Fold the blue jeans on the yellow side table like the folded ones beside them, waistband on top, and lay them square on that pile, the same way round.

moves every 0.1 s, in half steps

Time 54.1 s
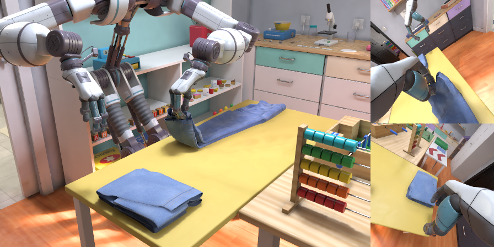C523 R424610509494600507562509422068t521514653i530602654m506603655e311559581 L492625564498600497566503575000t523446651i530429655m506432652e565576682

L535474540488500511500t502478491
L536476539488500511500t502478490
L535480540490500510500i499521491m501506497
L534484538492500509500t503477490i499522491
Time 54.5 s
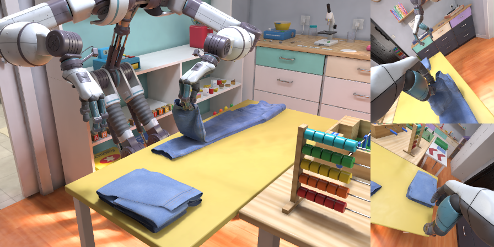C523 R424610509494600507562509422068t521514653i530602654m506603655e311559581 L499620572491599489565514575000t522446651i529428655m506433653e571579697

L532488535492500509500e516502560
L528492532493500508500
L523494528494500506500
L518496524494500506500
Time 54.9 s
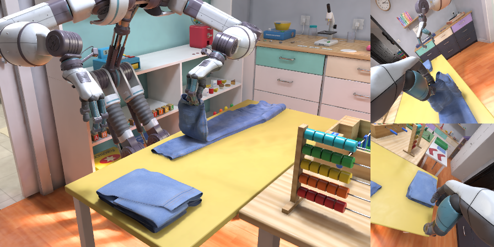C523 R424610509494600507562509422068t521514653i530602654m506603655e311558581 L505618578486598483564522574000t522446651i529428655m506433653e574580709

L513498515
L510500510
L505500504498500501500
L501500502
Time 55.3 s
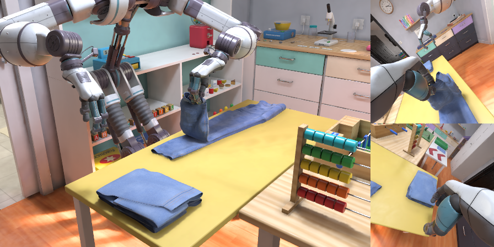C523 R424610509494600507562509422068t521514653i530602654m506603655e311558581 L507618580484597481563524573000t522446651i529428655m506432653e574580713

hold
hold
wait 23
L501500502
L505500504
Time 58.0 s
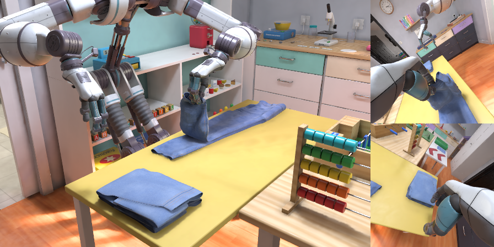C523 R424610509494600507562509422068t521514653i530602654m506603655e311558581 L507618580484597481563524573000t522446651i529428655m506432653e574581713

L509502511498500501500
L512502516498500504500
L516504521496500505500
L517506522496502505500
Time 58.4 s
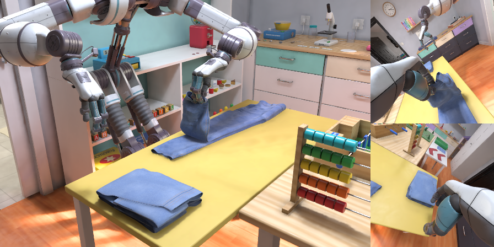C523 R424610509494600507562509422068t521514653i530602654m506603655e311558581 L509618584482596479563527573000t522446651i529428655m506432653e574581718

L520510527496500505500
L522510531494500506500
L526512533493500504500
L525514536494500506500e499506554
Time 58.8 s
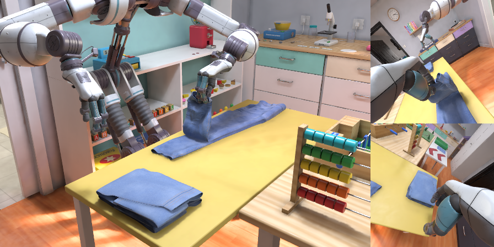C523 R424610509494600507562509422068t521514653i530602654m506603655e311558581 L514621590479595475562533571000t522446651i529428655m506432653e574584728

L528514537492500507500e497508555
L528518537492500507500e492512558
L527522540492500507500e487518558
L526522541491500508500e486518559
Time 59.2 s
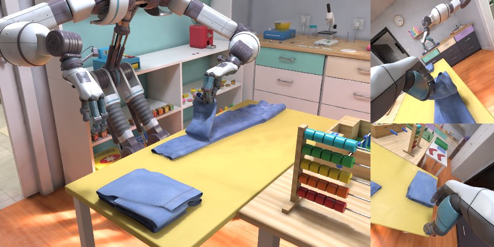C523 R424610509494600507562509422068t521514653i530602654m506603655e311558581 L520624598474592470560540569000t522446651i529428655m506432653e572586740

L524526542492500509500e481520559
L526528541492500509500e479522556
L526532541491500508500e475524553
L521538541489502509500e472528551
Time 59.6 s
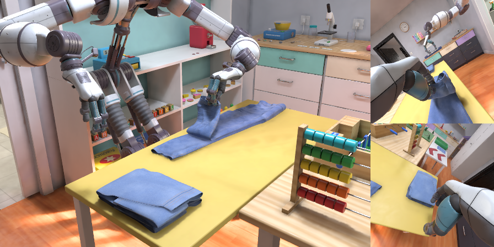C523 R424610509494600507562509422068t521514653i530602654m506603655e311559581 L525630606468588463557548566000t522446651i529428655m506432653e568591752

L521536536489500509500
L522538534491500508500
L520540530491500508500
L519542528491500508500
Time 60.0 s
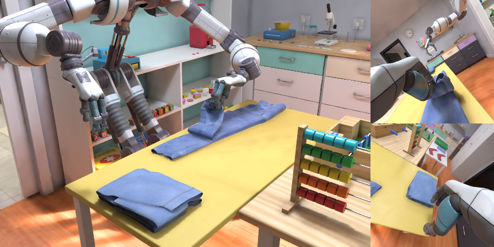C523 R424610509494600507562509422068t521514653i530602654m506603655e311559581 L529638613463582457554557562000t522446651i529428655m506432653e562597761

L515544526492500509500
L513542523492500507500
L511536515492500507500
L511530507494500506500e483518503
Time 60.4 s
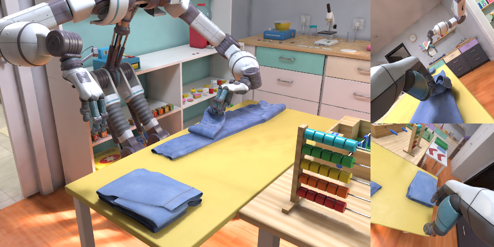C523 R424610509494600507562509422068t521514653i530602654m506603655e311559581 L531646616459577452551563558000t521446651i529428655m506432653e555603765

L516520500
L519512493
L524506489
L523504487
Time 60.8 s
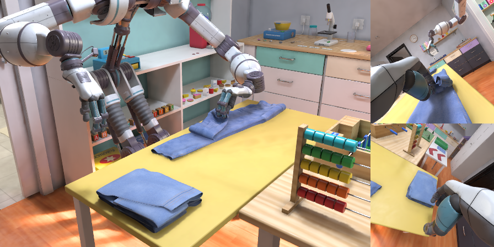C523 R424610509494600507562509422068t521514653i530602654m506603655e311558581 L536648615458577452550564558000t521446651i529428655m506432653e554605763

L517502490
L510502494
hold
L502500499
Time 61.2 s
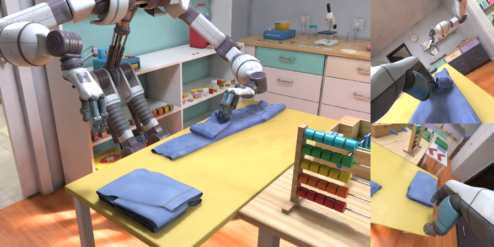C523 R424610509494600507562509422068t521514653i530602654m506603655e311558581 L538649614458577452550564558000t521446651i529428655m506432653e554605761

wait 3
L500498500t503482492i500519492m500504498
Lt501498498i501507496m500496500
L503496501t500515502i501494499m500488501
Lt500521503i501490500m500486502
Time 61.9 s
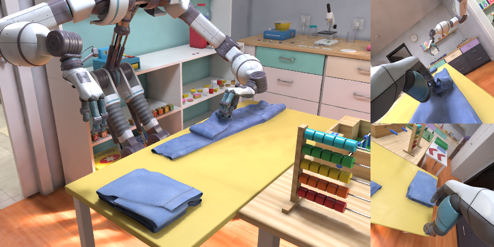C523 R424610509494600507562509422068t521514653i530602654m506603655e311558581 L538648614458577452550564558007t521453651i530426654m506425653e555605761

L501496502t500522503i500488501
Lt500511501i500493501
L501498502t500502500i500498500m500499500
L501498502i500501500
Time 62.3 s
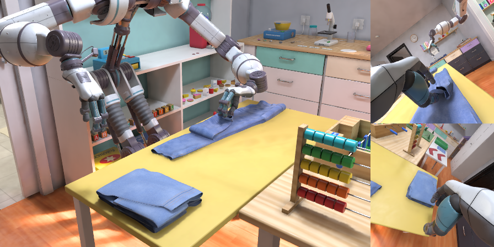C523 R424610509494600507562509422068t521514653i530602654m506603655e311558581 L538648614458577452550564558030t521467653i530417655m506418655e555605761

L501496502
hold
L505498504
L509500508i500499500m500499500
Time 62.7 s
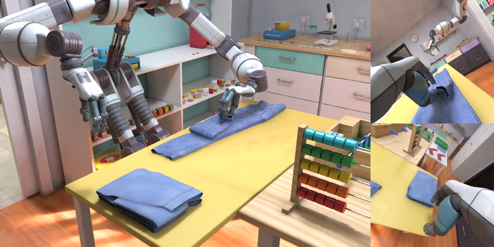C523 R424610509494600507562509422068t521514653i530602654m506603655e311558581 L539647615458577452550564558028t521467653i530418655m506418655e555604762

L517500518
L523500524t500501500m500499500e505488516
L528498528i500499500e506486518
L527496531m500499500e504488519
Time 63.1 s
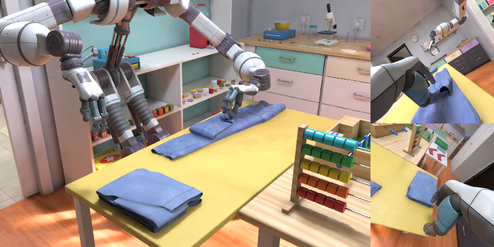C523 R424610509494600507562509422068t521514653i530602654m506603655e311558581 L543647620458577452550564558030t521467653i530417655m506417655e555602765

L523496533t500502500i500498500m500498500e503488521
L521494532502500499500t500501500i500499500m500499500
L514488529502502496500t500504500i500496500m500496500
L512480528506500494500t500501500i500499500m500499500
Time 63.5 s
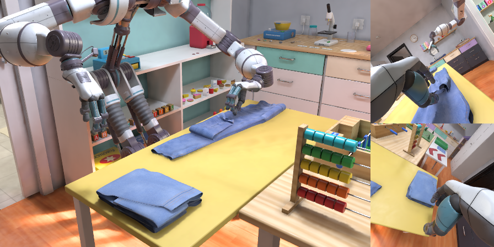C523 R424610509494600507562509422068t521514653i530602654m506603655e311559581 L547645626459578453552562559036t521470653i530414655m505414655e556599770

L509472523508500493500t500504500i500496500m500496500
L508468521509500495500t500501500i500499500m500499500
L506468515507500496500t500504500i500496500m500496500
L507470512504500495500t500501500i500499500m501500500
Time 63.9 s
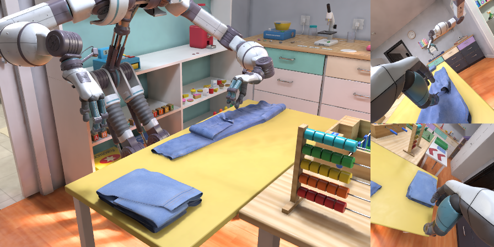C523 R424610509494600507562509422068t521514653i530602654m506603655e311558581 L549639630463582457554557562041t521472653i530411655m505411655e559593775

L502478508t500504500i500497500m500497500
L500484504502500499500t500504500i500496500m500496500e509484504
L501494502
hold
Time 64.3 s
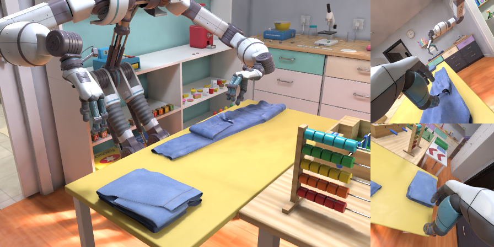C523 R424610509494600507562509422068t521514653i530602654m506603655e311558581 L550636631464583458554556563049t521476653i530407655m506407655e561590776

hold
hold
L496498498
L494496494502500499500t500501500
L489494488
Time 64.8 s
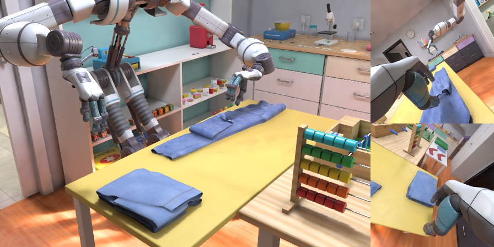C523 R424610509494600507562509422068t521514653i530602654m506603655e311558581 L549636631464583458554555563050t521477653i530407655m506407655e561590776

L485490481503500498500
L476490475504500495500t501501500i500499500m500499500
L473486469504500495500
L468484465506500494500t500502500i500498500m500498500
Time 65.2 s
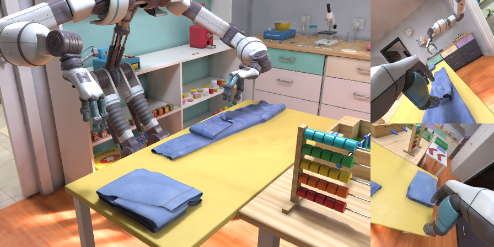C523 R424610509494600507562509422068t521514653i530602654m506603655e311558581 L545634626466585460556552564051t521478653i530406655m506406655e563590772

L464482461506500494500t500501500i500499500m500499500e521490465
L460480454506500494500t500502500i500498500m500498500e524488458
L456482452508500493500i500499500m500499500
L453484446509500492500t500503500i500498500m500498500
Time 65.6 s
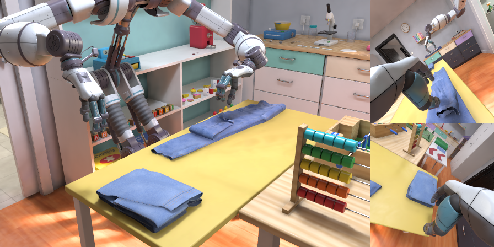C523 R424610509494600507562509422068t521514653i530602654m506603655e311559581 L537630617470589465558546567055t521479653i530404655m506404655e567588764

L449486444509500492500t500501500i500499500m500499500
L447488440509500492500t500502500i500498500m500498500
L445492437509500492500t500502500e518494423
L443496434508500491500e515492415
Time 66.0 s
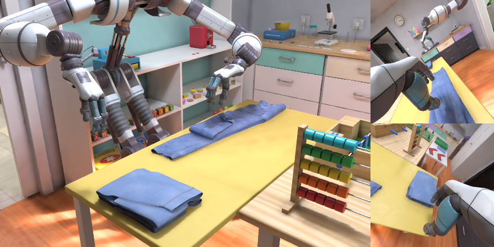C523 R424610509494600507562509422068t521514653i530602654m506603655e311559581 L526628605475593472561538570059t521481653i530403655m506402655e571587749

L440498433510500490500e512494410
L437500430510500490500e506500402
L437502428510500490500e500500396
L436504426510500490500e494500393
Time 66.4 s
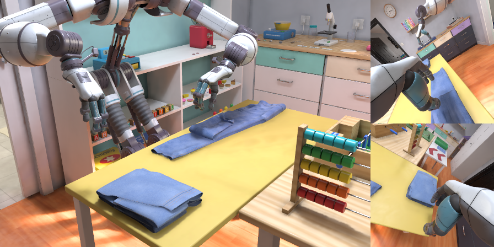C523 R424610509494600507562509422068t521514653i530602654m506603655e311558581 L513628591482596479563528572060t521482653i530402655m506402655e572587728

L436506426511500491500e490500390
L435506427511500491500e484500392
L437508428510500490500e477496393
L438508429510500490500e472494396
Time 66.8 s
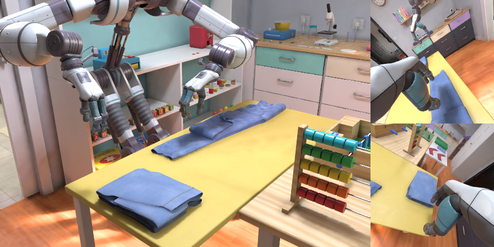C523 R425610509494600507562509422068t521514653i530602654m506603655e311558581 L500630576488599488565517574060t521482653i530402655m506402655e569586705

L442510432510498490500e470494400
L445512437510498490500
L449512439508500491500
L452518445505500493500
